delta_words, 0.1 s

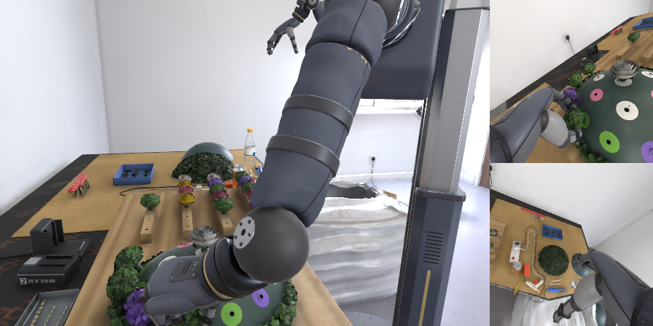R 160 -133 1440, 0 100 0, -93 0 37, 96, tips 15 -12 123, 21 106 124, 4 106 125, -13 107 122, -28 104 102. L -81 316 386, -6 94 33, 96 14 -23, 37, tips 14 -19 124, 24 -72 125, 6 -72 125, -10 -43 56, -22 -42 50. Base. Camera 471, 0 24 97, 100 -1 0

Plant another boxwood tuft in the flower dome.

R right 0 L right 0 close 15t501492499i499504500m500504499r500500500l500500500 B500500500
